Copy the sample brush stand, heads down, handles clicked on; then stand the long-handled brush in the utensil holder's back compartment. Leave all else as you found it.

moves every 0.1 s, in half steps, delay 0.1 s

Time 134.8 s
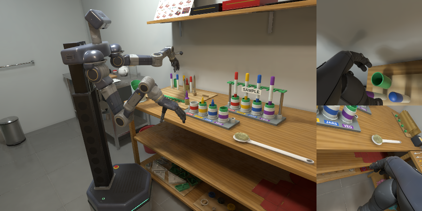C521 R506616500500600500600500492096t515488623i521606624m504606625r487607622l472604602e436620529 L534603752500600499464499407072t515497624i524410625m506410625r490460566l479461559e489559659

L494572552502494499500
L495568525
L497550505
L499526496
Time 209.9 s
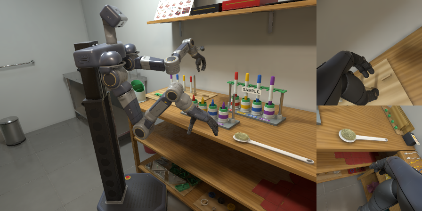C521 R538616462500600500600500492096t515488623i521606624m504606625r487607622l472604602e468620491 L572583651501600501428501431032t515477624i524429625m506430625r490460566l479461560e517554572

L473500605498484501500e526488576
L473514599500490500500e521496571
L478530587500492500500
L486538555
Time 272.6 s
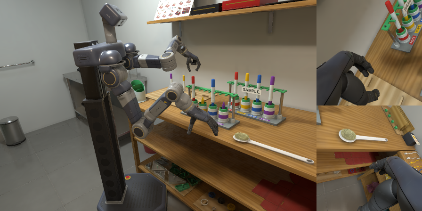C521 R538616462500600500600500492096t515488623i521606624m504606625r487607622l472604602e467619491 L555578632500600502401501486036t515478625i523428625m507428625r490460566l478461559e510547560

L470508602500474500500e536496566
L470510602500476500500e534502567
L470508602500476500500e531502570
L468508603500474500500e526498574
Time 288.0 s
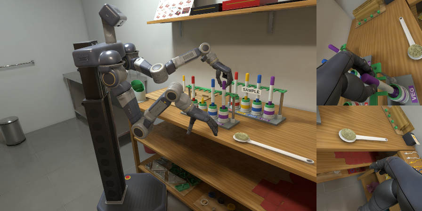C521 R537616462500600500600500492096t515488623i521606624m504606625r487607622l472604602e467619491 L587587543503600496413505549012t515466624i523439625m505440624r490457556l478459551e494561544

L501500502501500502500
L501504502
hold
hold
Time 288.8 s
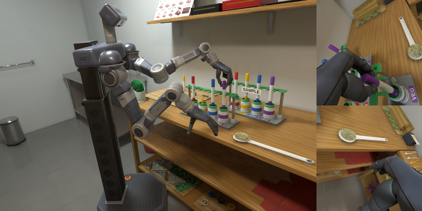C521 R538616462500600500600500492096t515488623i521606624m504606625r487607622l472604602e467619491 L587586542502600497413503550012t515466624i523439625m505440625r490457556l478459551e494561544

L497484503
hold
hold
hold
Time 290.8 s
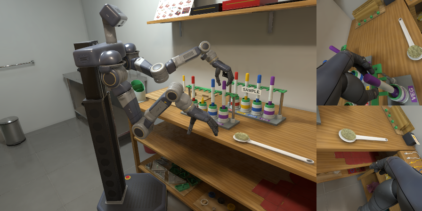C521 R538616462500600500600500492096t515488623i521606624m504606625r487607622l472604602e467619491 L587582543503600496413504550034t515478624i524429625m506429625r490458559l478459554e495558544

L487444550500498500500i499499500r500500503l500500503e513464506
L479466578500494500500r500500502l500500502
L475492598500490500500r500501503
L476506607501486502500r500500502
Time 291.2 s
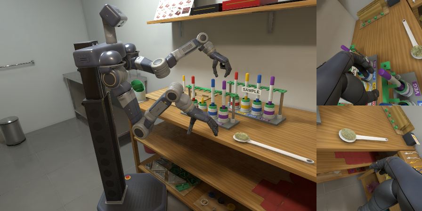C521 R538616462500600500600500492096t515488623i521606624m504606625r487607622l472604602e467619491 L584573555503600496412504547036t515479624i523428625m506428625r490459564l478460558e497555546

L474510607501482502500r500500501l500500501e516508516
L473510605500476500500e516506516
L473510605500474500500e516510518
L473510605503472501500e520514523
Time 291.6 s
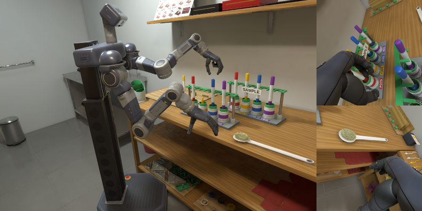C521 R538616462500600500600500492096t515488623i521606624m504606625r487607622l472604602e467619491 L579575579503600496406504533036t515479624i523428625m506428625r490459566l478461559e501557549

L475508605503472501500e523508526
L475510605501472502500e527504531
L475510605501472502500e528506535
L473510605501470502500e526508534
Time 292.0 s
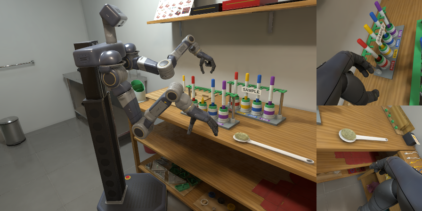C521 R538616462500600500600500492096t515488623i521606624m504606625r487607622l472604602e467619491 L574577602503600498401503512036t515479624i523428625m506428625r490459566l478461559e506558555

L473510605500470500500e527504538
L475508605502472499500e529502543
L475508605503472501500e527506546
L475510605501472502500e529500552
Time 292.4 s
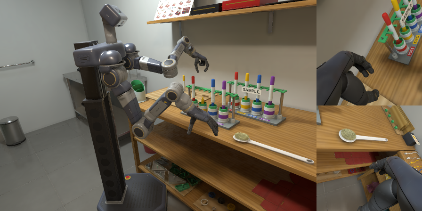C521 R538616462500600500600500492096t515488623i521606624m504606625r487607622l472604602e467619491 L569579625503600499401503490036t515479624i523428625m506428625r490459566l478461559e512559564

L475510605501472502500
L474508603500472500500
R498498501 L472508603500470500500
L472510603501470502500e520502561
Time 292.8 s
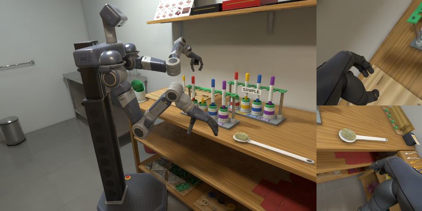C521 R538616462500600500600500492096t515488623i521606624m504606625r487607622l472604602e467619491 L564582648502600499405501468036t515479624i523428625m506428625r490459566l478461559e518559577

L475510605503472501500e518496562
L475510605502472499500e515498567
L474510603500472500500e512502570
L474508603500472500500e509496566
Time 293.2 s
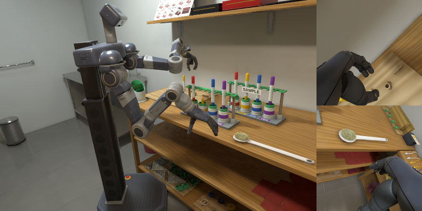C521 R538616462500600500600500492096t515488623i521606624m504606625r487607622l472604602e467619491 L559584671501600500414501449036t515479624i523428625m506428625r490459566l478461559e522559592

L474508603502470499500
L474508603503472501500
L472510603501476502500
L472514602500480500500e492498578
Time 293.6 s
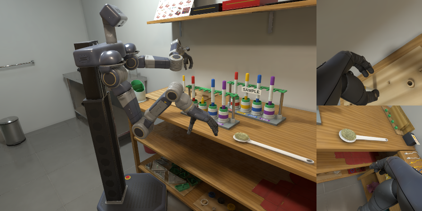C521 R538616462500600500600500492096t515488623i521606624m504606625r487607622l472604602e467619491 L554587694500600500427500432036t515479624i523428625m506428625r490459566l478461559e522558609

L473518599502482499500e488496573
L476530590502488499500
L480542576502492499500
L488548546
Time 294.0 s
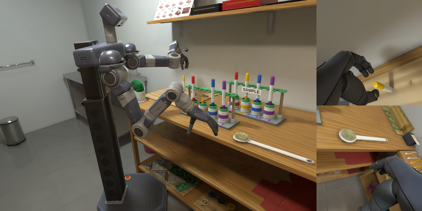C521 R538616462500600500600500492096t515488623i521606624m504606625r487607622l472604602e467619491 L549592715500600500435500424036t515479624i523428625m506428625r490459566l478461559e519559625

L495542518
L498524501
L499506496
L497498497500500500500
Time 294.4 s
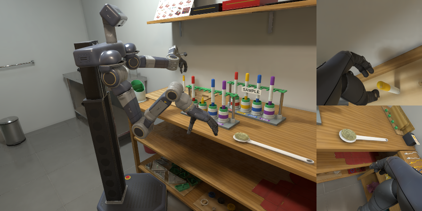C521 R538616462500600500600500492096t515488623i521606624m504606625r487607622l472604602e467619491 L548600720500600500436500423036t515479624i523428625m506428625r490459566l478461559e518562626

hold
L497500499
L498518494
L498538492
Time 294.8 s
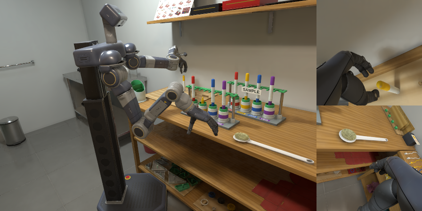C521 R538616462500600500600500492096t515488623i521606624m504606625r487607622l472604602e467619491 L548600720500600500436500423036t515479624i523428625m506428625r490459566l478461559e518563626

L498550494e499520496
L497552499
L497542499
L497530499
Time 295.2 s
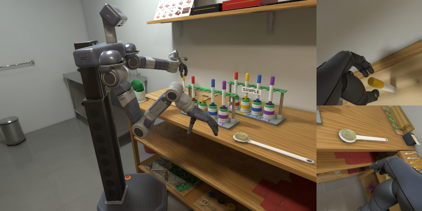C521 R538616462500600500600500492096t515488623i521606624m504606625r487607622l472604602e467619491 L548612719500600500436500423036t515479624i523428625m506428625r490459566l478461559e517568625

L499514498
hold
hold
hold
hold
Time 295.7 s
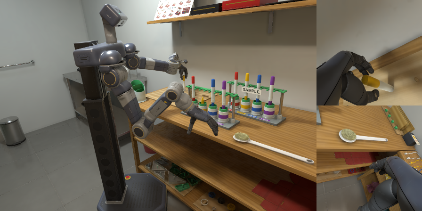C521 R538616462500600500600500492096t515488623i521606624m504606625r487607622l472604602e467619491 L548615719500600500436500423036t515479624i523428625m506428625r490459566l478461559e517569625

L497498497
L496498495
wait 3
Lt500495500i500505500m500505500
hold
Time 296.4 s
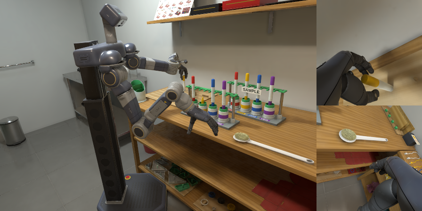C521 R538616462500600500600500492096t515488623i521606624m504606625r487607622l472604602e467619491 L548615718500600500436500423035t515478624i523428625m506428625r490459566l478461559e517569624

Lt500495500i500505500m500505500
L499496498t500495500i500505500m501505500
Lt500495500i500505500m501505500
Lt500495500i500505500m500505500
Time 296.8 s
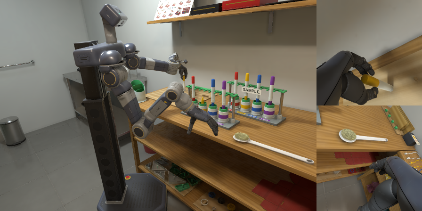C521 R538616462500600500600500492096t515488623i521606624m504606625r487607622l472604602e467619491 L548614718500600500436500423021t515472625i523435625m506435625r490459566l478461559e517569624

L497498499t500496500i500505500m500505500
Lt500500499i500505500m499500500
Li500503500m500499500
Lt501492498i500502499m500504498
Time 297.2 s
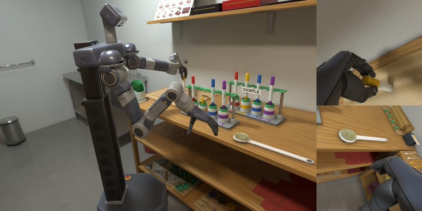C521 R538616462500600500600500492096t515488623i521606624m504606625r487607622l472604602e467619491 L548614718500600500436500423016t515470624i524440626m506438626r490459566l478461559e517569624

Lt501484496i499504498m500507497r500500497l501500498
Lt501488497i499503498m500505498
L497484499t501489497i499505498m500506498r500500497l501500497
L497458499t501488497i499506498m500507498r500500497
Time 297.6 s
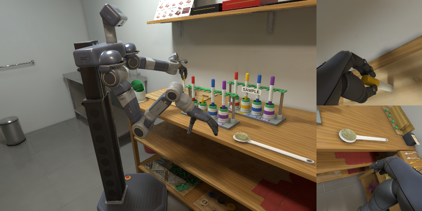C521 R538616462500600500600500492096t515488623i521606624m504606625r487607622l472604602e467619491 L548614718500600500436500423014t515468624i524439625m506438625r490459563l479460558e517569624

L499440477499502498500l500500498
L502438442499504498500m499507497r499500497l500500498e520476451
L508444413500508500500t501487496i499506498m499508497l500499498e522482426
L510454400501514502500t501486495i499507498m499508496r500499497l500499498e517492421
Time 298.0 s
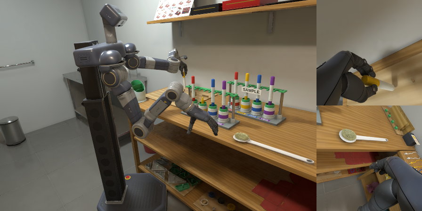C521 R538616462500600500600500492096t515488623i521606624m504606625r487607622l472604602e467619491 L549603710501600500434500424013t516468624i524440625m506439625r490460560l479460555e520564615

L509460396498518501500t501484495i499508498m500509496l500499498e511494423
L509464396498524501500r500499498l500499498e507490424
L509466396500528500500l500499498e503490430
L509466396500530500500r499499499e499492431
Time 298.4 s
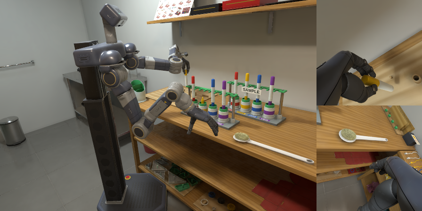C521 R538616462500600500600500492096t515488623i521606624m504606625r487607622l472604602e467619491 L551594688500600500424500435013t516467624i524440625m507439625r490459557l478459552e522563598

L509464396498530501500e496490434
L509464396498530501500e492490437
L509464396500532500500e489486434
L509466396500532500500
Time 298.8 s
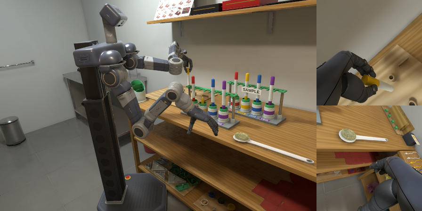C521 R538616462500600500600500492096t515488623i521606624m504606625r487607622l472604602e467619491 L553587666501600500411501454013t516468624i524440625m507439625r490458556l478458551e520561583

L509464396498530501500
L509464398498530501500
L507466399500530500500e478486444
L507466399500530500500e475484443
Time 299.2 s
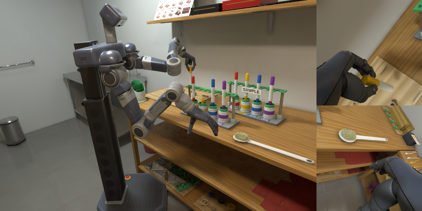C521 R538616462500600500600500492096t515488623i521606624m504606625r487607622l472604602e467619491 L555580643501600500403501475013t516468624i524440625m507439625r490458556l478458551e515559570

L509466398498530501500e474484445
L509466398498530501500e473486450
L508464401500530500500e473488454
L508464401500530500500e467472450
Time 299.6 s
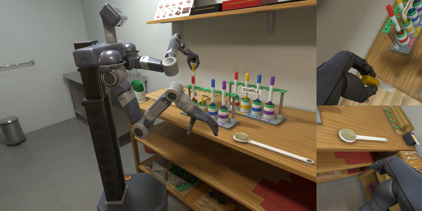C521 R538616462500600500600500492096t515488623i521606624m504606625r487607622l472604602e467619491 L557572620500600500400500498013t516468624i524441625m507439625r490458556l478458551e509556559

Re498496501 L509464398498530501500e459456444
L509466398498530501500e458462448
L507468399500528500500e453460452
L507470399500524500500e452464457
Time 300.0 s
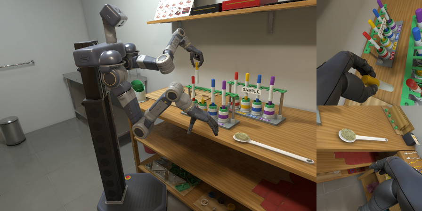C521 R538616462500600500600500492096t515488623i521606624m504606625r487607622l472604602e467619491 L559565598500600500402500520013t516468624i524441625m507439625r490458556l478458551e499547547

L508474401499518498500e457486464
L509486405499512498500e460504469
L506506422498508501500e467510475
L504522453498504501500
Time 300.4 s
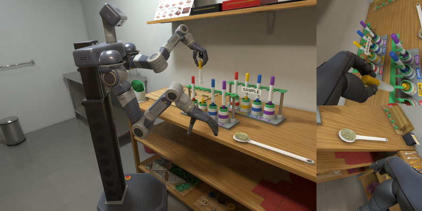C521 R538616462500600500600500492096t515488623i521606624m504606625r487607622l472604602e467619491 L561561576500600500406500533013t516468624i524441625m507439625r490458556l478458551e490546540

L500526479
hold
hold
hold
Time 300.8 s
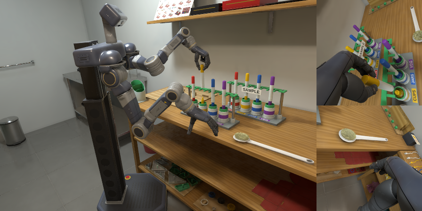C521 R538616462500600500600500492096t515488623i521606624m504606625r487607622l472604602e467619491 L561565571500600500406500534013t516468624i524441625m507439625r490458556l478458551e488548538

hold
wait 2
L499500504
hold
hold
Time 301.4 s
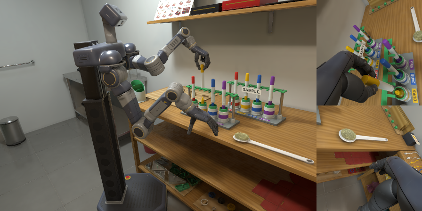C521 R538616462500600500600500492096t515488623i521606624m504606625r487607622l472604602e467619491 L562565572500600499406500534013t516468624i524441625m507439625r490458556l478458551e488548538

L497500503
hold
L497502503
L497510505502500499500
L496520508504500501500
L496528506
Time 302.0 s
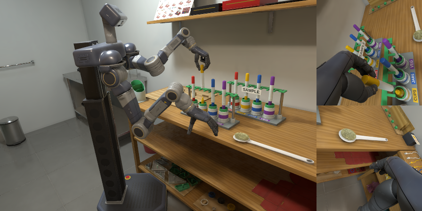C521 R538616462500600500600500492096t515488623i521606624m504606625r487607622l472604602e467619491 L561567572500600501406500534013t516468624i524441625m507439625r490458556l478458551e488550538

L497534503
L499538503
L499538503e496520499
L497536503e496516499
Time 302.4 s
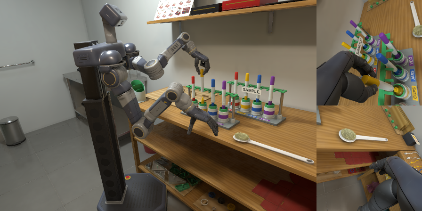C521 R538616462500600500600500492096t515488623i521606624m504606625r487607622l472604602e467619491 L561575573500600502406499534013t516468624i524441625m507439625r490458556l478458551e487555538

L497528503e496514499
L499514503
hold
hold
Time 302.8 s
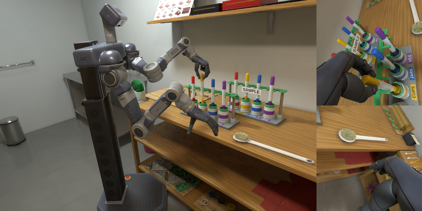C521 R538616462500600500600500492096t515488623i521606624m504606625r487607622l472604602e467619491 L561580573500600501406499534013t516468624i524441625m507439625r490458556l478458551e486557537

hold
L498502501
L500506500
L500510500
L498512501
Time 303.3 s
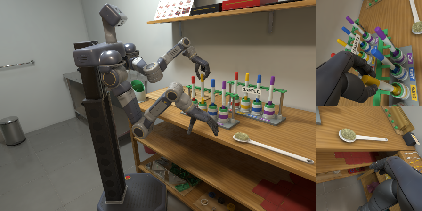C521 R538616462500600500600500492096t515488623i521606624m504606625r487607622l472604602e467619491 L562581572500600501406499534013t516468624i524441625m507439625r490458556l478458551e485558537

L496512501
L497510503
L497506503
hold
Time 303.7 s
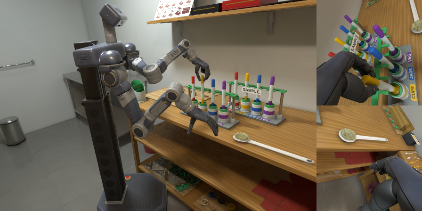C521 R538616462500600500600500492096t515488623i521606624m504606625r487607622l472604602e467619491 L562583572500600502406499534013t516468624i524441625m507439625r490458556l478458551e485560537

hold
hold
L499502503t501477491i497512495m499513494r500499499
L499506503t502474490i497513495m499514493
L499510503t502473489m499515493
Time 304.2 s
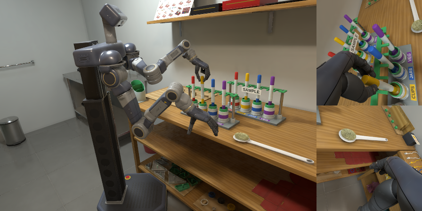C521 R538616462500600500600500492096t515488623i521606624m504606625r487607622l472604602e467619491 L562584572500600501406499534012t515467624i523441625m506439625r490457556l478458551e485560537

L498510501i498513495
L498510501
L497510503
L497512503
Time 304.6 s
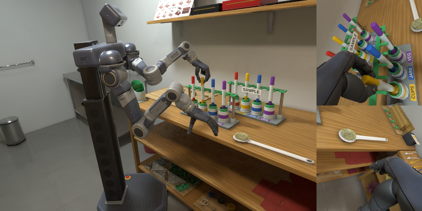C521 R538616462500600500600500492096t515488623i521606624m504606625r487607622l472604602e467619491 L562586572500600502406500534012t515467624i524441625m507439625r490457556l478458551e484562537

L497516503
L499520503
L499524503
L497528503t503472489m499514494
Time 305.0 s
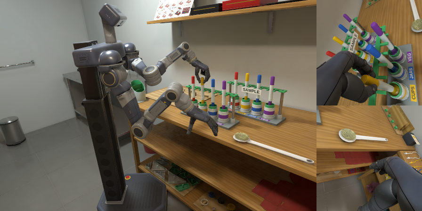C521 R537616462500600500600500492096t515488623i521606624m504606625r487607622l472604602e467619491 L562586572501600501406501534012t515467624i524441625m507439625r490457556l478458551e484562537

L497532503
L499500504
hold
L501504504500500500500
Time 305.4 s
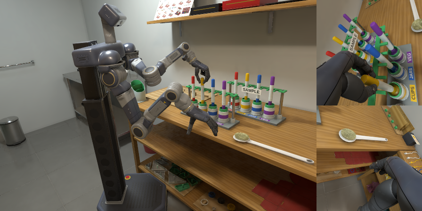C521 R538616462500600500600500492096t515488623i521606624m504606625r487607622l472604602e467619491 L562586572500600502406500534012t515467624i524441625m506439625r490457556l478458551e485562538

hold
hold
hold
L497496503499500503500
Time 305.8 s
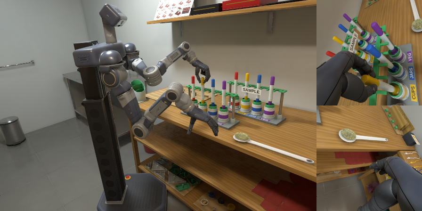C521 R538616462500600500600500492096t515488623i521606624m504606625r487607622l472604602e467619491 L562586572501600502406500534012t515467624i524441625m506439625r490457556l478458551e484563538

L499488503
L499484503
L496484501
hold
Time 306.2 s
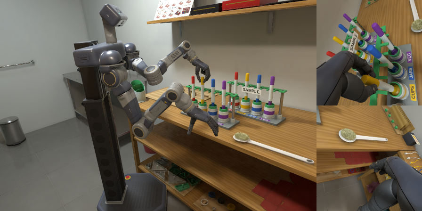C521 R538616462500600500600500492096t515488623i521606624m504606625r487607622l472604602e467619491 L562584572499600501406499534012t515467624i524441625m506439625r490457556l478458551e485561538

hold
hold
L499510503501500497500t502475490i498512496m499513494
L497518503t502479492i498510496m499511495
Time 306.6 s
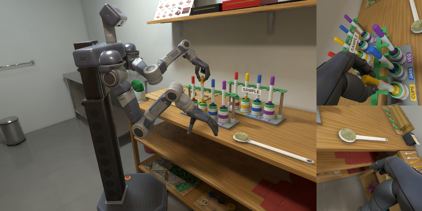C521 R538616462500600500600500492096t515488623i521606624m504606625r487607622l472604602e467619491 L562584572500600501406499534012t515467624i524441625m506439625r490457556l478458551e485562538

L495512504t501482494i498509497m500510496
L497504503t501484494i498508497m500509496
Lt501485495i499507498m500508497
Lt501486496i499506498
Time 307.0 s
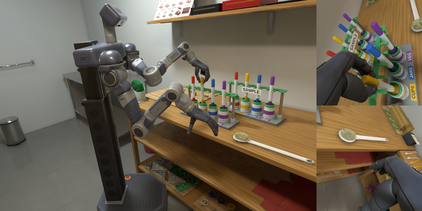C521 R538616462500600500600500492096t515488623i521606624m504606625r487607622l472604602e467619491 L561586573501600502406500534013t515468624i524441625m506439625r490457556l478458551e484563538

Lm500507497
Lt501487496
Lt500493498i500503499m500504499
L498498501t500500499i501500500m499500500
Lt500501500i500498500m500498500
Lt500502500i499497500m500497500
L499498503499500498500t500503500i499496500m500496500
L499496503t500507500i500492500m500493500r500501502l500501501
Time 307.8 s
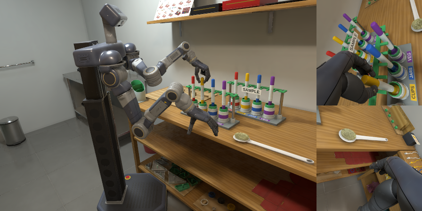C521 R538616462500600500600500492096t515488623i521606624m504606625r487607622l472604602e467619491 L562586572501600502406500534019t515471624i523437625m506436626r490457556l478458551e484563538

L497486503t500508500i500491500m500492500r501503503l500500503
L497470503r500502506l500501504e509478501
L499452503r500501504e511468501
L498434501l501502505e513460502
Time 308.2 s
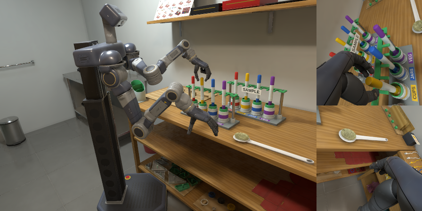C521 R538616462500600500600500492096t515488623i521606624m504606625r487607622l472604602e467619491 L562580573501600502406501534035t515478624i524429625m506428626r490460561l478459555e485559538

L496432501r500500502l501502503e514460504
L497444503r500500502l501501503e514468506
L499462503r500500502e510474505
L499482503r500500502e505490503
